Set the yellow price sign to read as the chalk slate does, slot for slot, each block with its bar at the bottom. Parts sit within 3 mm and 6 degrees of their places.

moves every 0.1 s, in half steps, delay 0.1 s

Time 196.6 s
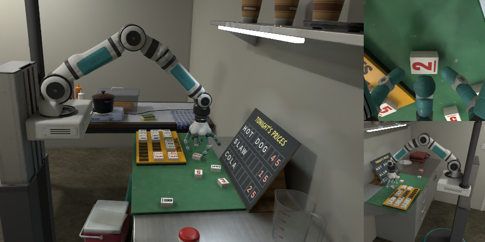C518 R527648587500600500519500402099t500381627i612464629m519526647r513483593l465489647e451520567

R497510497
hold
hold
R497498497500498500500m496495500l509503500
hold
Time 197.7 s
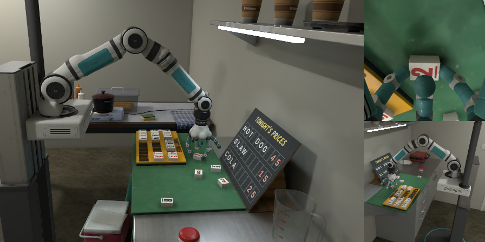C518 R527651587500600500520500402097t500381627i612464629m518522647r513483593l474491648e452522568

Rm490493495l511505494
Rm488492495l508505495
hold
hold
R497476497
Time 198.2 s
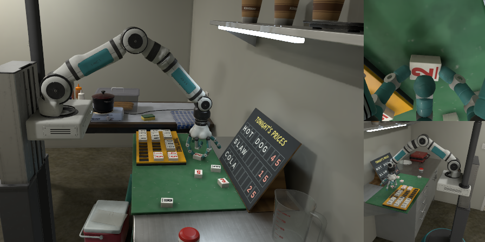C518 R527651587500600500520500402096t500381627i612464629m516523647r513483593l474490647e452522568

R497454497
R494446497500492500500
R490452496500486500500
R491468497500490500500
hold
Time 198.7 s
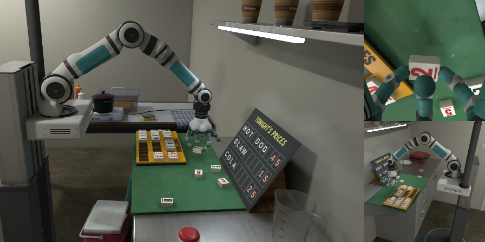C518 R527641587500600500525500403096t500381627i612464629m516523647r513483593l474490647e448516567

hold
hold
R490498496500484500500
R477498492500464500500
R464496491500442500500
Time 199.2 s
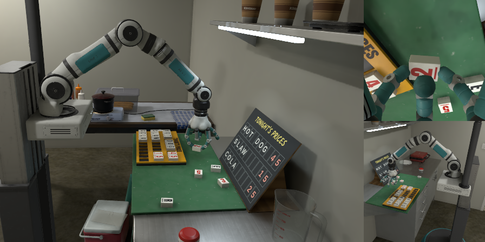C518 R525640587500600500531500405096t500381627i612464629m516523647r513483593l474490647e447514567

R454496490500426500500
R447498489500414500500
R443498488500408500500
R443498488500406500500
R443498488501406501500
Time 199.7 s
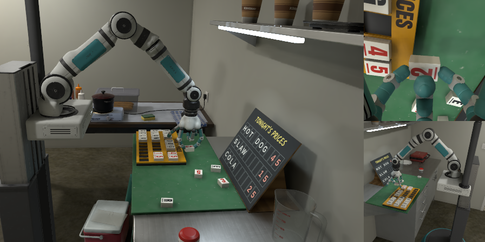C518 R513640584500600500586500449096t500381627i612464629m516523647r513483593l474490647e441507565

R443498488501406501500
R444498486500406500500
R443498488500406500500
R443498488500408500500
R443498488500408500500
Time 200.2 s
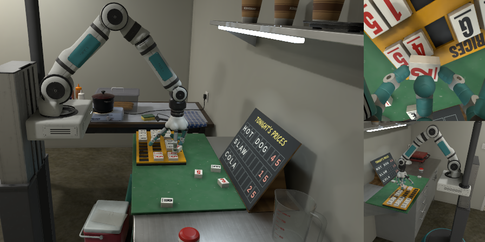C518 R498640581500600500594500535096t500381627i612464629m516523647r513483593l474490647e433500564

R443498488499406501500
R444498489499406501500
R444498489500406500500
R443500488500406500500
R443500488499406501500
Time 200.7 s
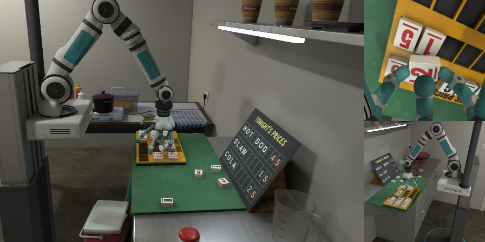C518 R483640578500600500531500595096t500381627i612464629m516523647r513483593l474490647e425494562

R444498486499406501500
R444498486501408501500
R450500489501418501500
R457504490500430500500
R469508493500448500500
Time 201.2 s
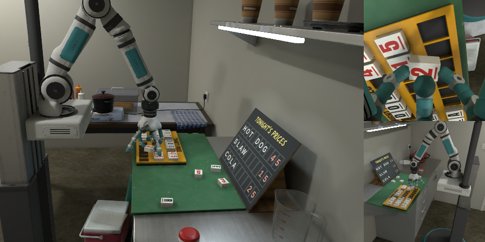C518 R468640575500600500448500586096t500381627i612464629m516523647r513483593l474490647e418490560

R479510494500466500500
R490506496500484500500
R494500497
R497498497500500500500
hold
R500500497
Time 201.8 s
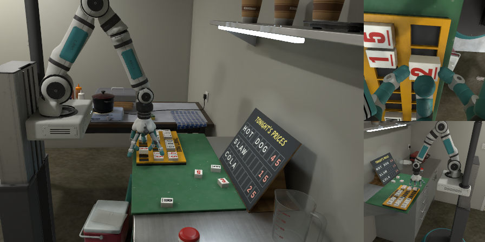C518 R463642574500600500426500567096t500381627i612464629m516523647r513483593l474490647e417490560

R500508497500498500500
R500518497
R500520497
R499518499
R499514499
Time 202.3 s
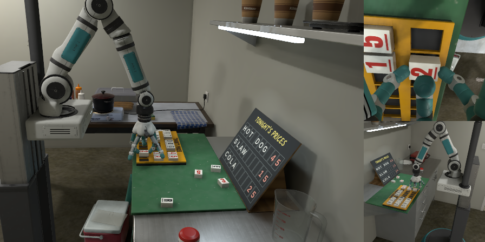C518 R464646574500600499426500567096t500381627i612464629m516523647r513483593l474490647e420491561

R497510497
hold
hold
hold
Rm506508500l493498500
Rm505506499l491497500
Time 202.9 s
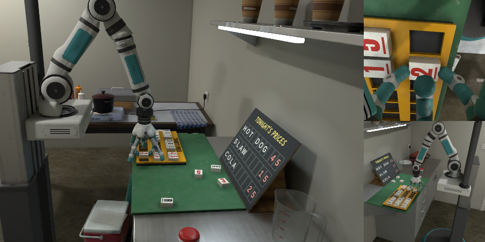C518 R463648574500600499426500567096t500381627i612464629m516523647r513483593l474490647e423493562

Rm505506498l491497499
Rm504505500l496499500
Rm502502501l501501500
Rl505503501
Rm500499501
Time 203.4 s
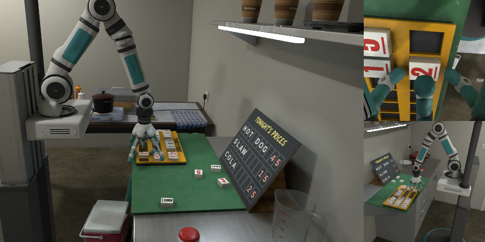C518 R463648574500600499426500567102t500381627i612464629m522531646r513483593l467488647e423493562

Rl503501500
Rl500500499
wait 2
R499478499l499500500
R500460497
R505464494501506499500
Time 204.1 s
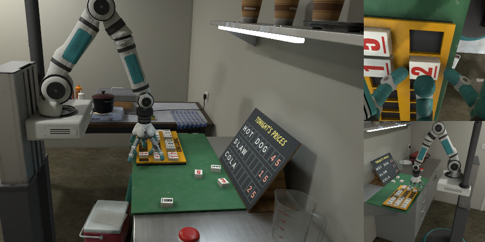C518 R464646574500600499426500567102t500381627i612464629m522530647r513483593l469490646e421492562

R517482488500516500500
R536494479500532500500
R554498468500548500500
R571498457500566500500
R582498451500576500500
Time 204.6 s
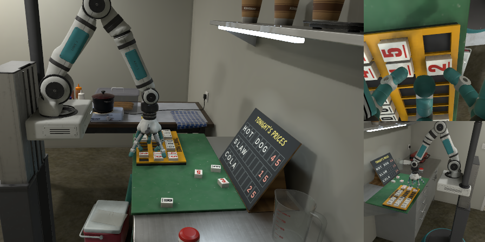C518 R471642570500600500443500582102t500381627i612464629m522530647r513483593l469490646e421491559

R587498450500580500500
R587498450500582500500
R586498449499582499500
R586498449500582497500
R587498450500580497500
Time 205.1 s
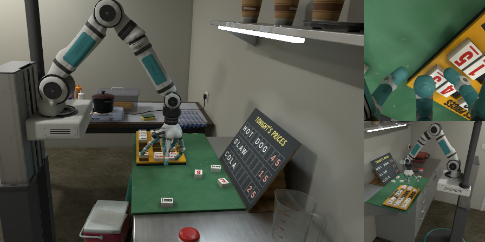C518 R495641557499600500516500599102t500381627i612464629m522530647r513483593l469490646e433499553

R586500452499580499500
R578502455500572500500
R565506462500562500500
R546512472499546499500
R529516481499528499500
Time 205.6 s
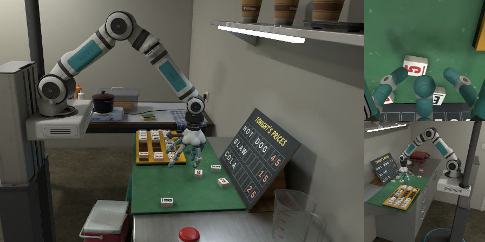C518 R518642545499600500576501564102t500381627i612464629m522530647r513483593l469490646e445509547

R514510491500514497500
R503502497
hold
hold
hold
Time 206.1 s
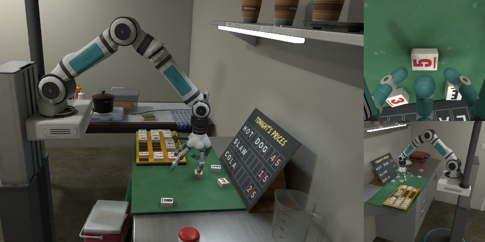C518 R522645543500600500585500553102t500381627i612464629m522530647r513483593l469490646e448512546

hold
hold
R499498501
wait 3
R497514494
R496528493
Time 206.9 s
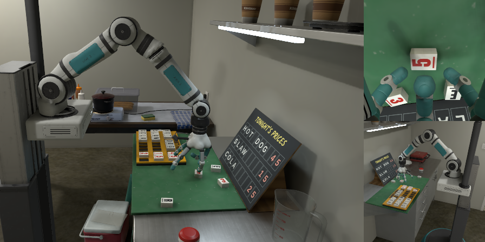C518 R523645543500600500584500554102t500381627i612464629m522530647r513483593l469490646e448512546

R497530494
R500522497
hold
R497502500
hold
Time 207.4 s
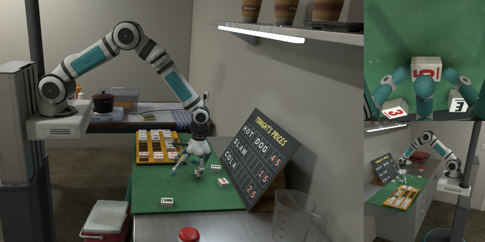C518 R522651542500600500585500553102t500381627i612464629m522530647r513483593l469490646e450516546

hold
Rm494492500l506502500
hold
hold
Rm497496500
Rm496494499l504502500
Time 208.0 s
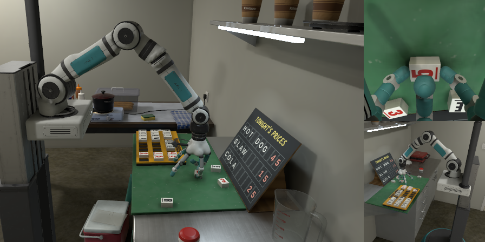C518 R522651542500600500584500553097t500381627i612464629m518524648r513483593l473491647e450516546

Rm494492497l505503499
Rm492491496l507504498
Rm491491494l508504497
Rm490492494l510505495
Rm490493494l511506494
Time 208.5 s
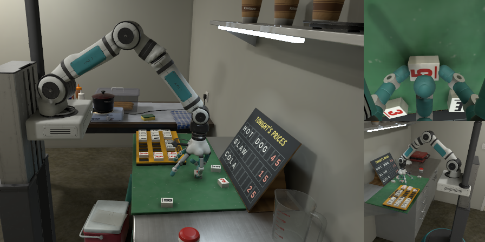C518 R522651542500600500584500554095t500381627i612464629m517521647r513483593l473491648e450516546

hold
hold
R499476499
R496454499500498500500
R487444502500492500500
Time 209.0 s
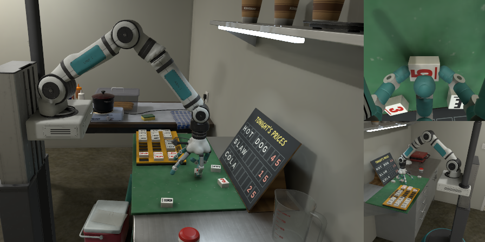C518 R522648542500600500584500554096t500381627i612464629m516522647r513483593l474491647e450515546

R483450506500486500500
R487470505500490500500
R494490500
hold
hold
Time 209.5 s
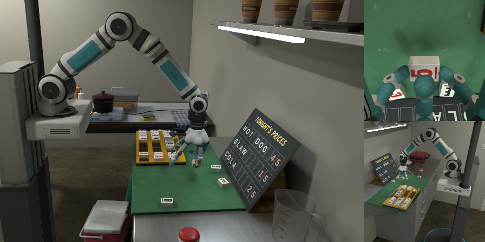C518 R520640543500600500580500559096t500381627i612464629m516522647r513483593l474491647e444509547

R482498505501484501500
R462498514500468500500
R440496523500450500500
R422496531500434500500
R412498536500426500500
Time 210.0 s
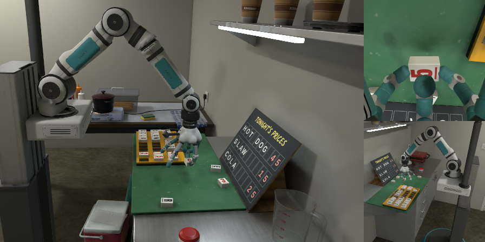C518 R510640547500600500559500580096t500381627i612464629m516522647r513483593l474491647e440505548

R408498537500420500500
R405498537501418501500
R404500536501418501500
R404500536500418500500
R406498536500420500500
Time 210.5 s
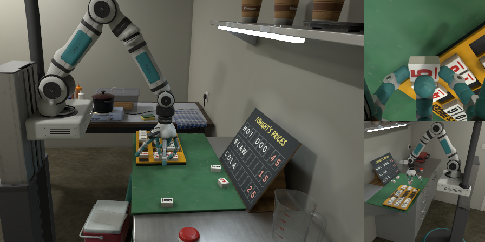C518 R485640557500600500487500599096t500381627i612464629m516522647r513483593l474491647e427495552

R418500533499428501500
R429504526500438503500
R447510519501454501500
R465512511501472501500
R485506505500486500500
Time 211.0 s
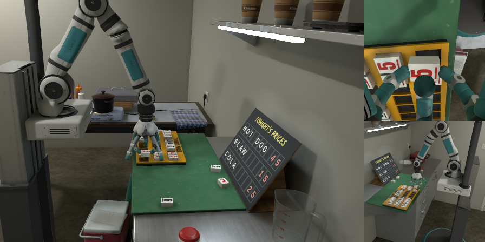C518 R466642564500600500435500576096t500381627i612464629m516522647r513483593l474491647e418490556

R494500500
hold
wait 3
R500500497
hold
hold
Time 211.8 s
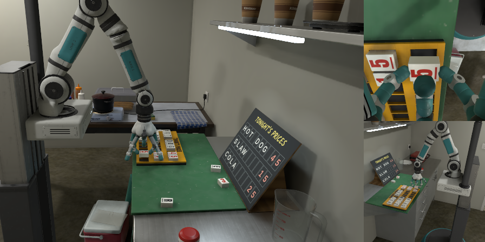C518 R464642565500600499432500574096t500381627i612464629m516522647r513483593l474491647e418490557

hold
R498508496
R498516496
R500518497
R499518499
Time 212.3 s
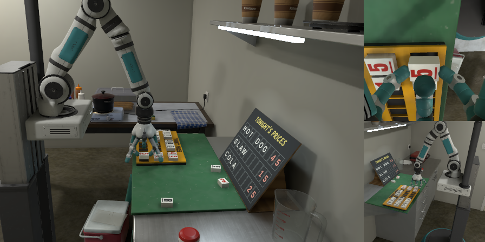C518 R465645564500600499432500574096t500381627i612464629m516522647r513483593l474491647e420491557

R499514499
R497508497
R497504497
R499500499
R499498499
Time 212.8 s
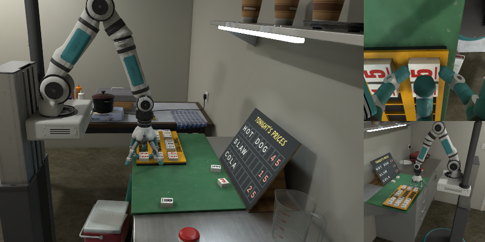C518 R465648564500600499432500574096t500381627i612464629m516522647r513483593l474491647e423493557

hold
Rm506508500l495498500
Rm505507499l491497500
Rm505506498l491497500
Rm504506500l495499500
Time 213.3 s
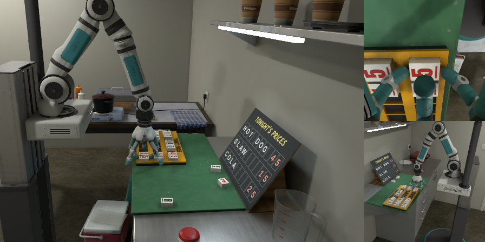C518 R465648565500600499432500574100t500381627i612464629m520527646r513483593l469489647e423492557

Rm502502501l501501500
Rm500501502l504502501
Rm499499501l505502501
Rl502501500
hold
